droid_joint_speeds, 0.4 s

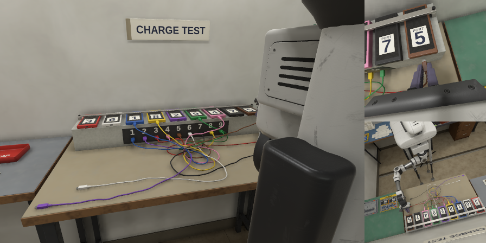R joints 88 90 -84 86 -95 61 8, 773 -427 118, 57 -10 -81, -16 -99 1, 11. Torso joints 594. Base. Camera 54 271 410, 87 -36 -33, -38 -92 0

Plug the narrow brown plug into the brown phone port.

[-0.14, 0.00, -0.01, -0.18, 0.01, -0.01, -0.04, 1.00, 0.000, 0.000, 0.000, 0.000]
